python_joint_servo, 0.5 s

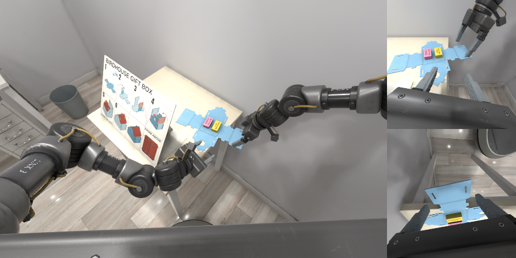R joints 80 40 -118 96 -32 -7 -101, 537 -223 35, 19 36 -91, -88 47 0, 110. L joints 56 16 -125 109 44 -51 -140, 442 -62 71, 63 -62 -47, -76 -63 -20, 66. Torso joints 808. Base. Camera 121 -4 692, 56 -2 -82, -4 -100 0
right.servo_j([1.401, 0.700, -2.060, 1.669, -0.566, -0.116, -1.770])
right.gripper.move(0.110)
left.servo_j([0.981, 0.272, -2.182, 1.898, 0.763, -0.890, -2.447])
left.gripper.move(0.066)
torso.move(0.808)
base.move(0.000, 0.000, 0.000)

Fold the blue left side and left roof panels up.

right.servo_j([1.391, 0.372, -1.988, 1.387, -0.648, -0.054, -1.651])
left.servo_j([0.979, 0.271, -2.181, 1.897, 0.768, -0.893, -2.450])
